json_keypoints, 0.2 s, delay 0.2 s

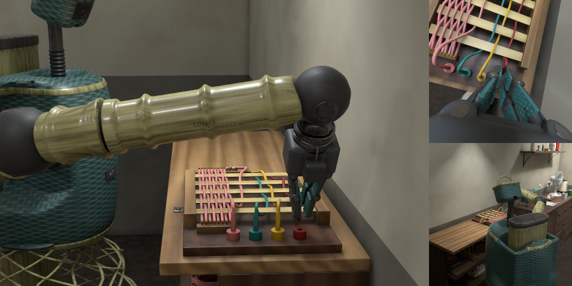R 810 -437 89, -15 42 -89, 94 34 0, 8. Base. Camera 925 -1334 432, -28 92 -26, 96 29 0
{"arm": {"points": [827.9, -487.8, 196.3, 796.9, -441.9, 89.0, 823.0, -432.5, 89.1]}, "base": [0.0, 0.0, 0.000]}

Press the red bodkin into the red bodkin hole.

{"arm": {"points": [837.1, -515.5, 162.6, 800.0, -439.6, 76.9, 819.1, -432.7, 77.1]}, "base": [0.1, 0.0, 0.000]}
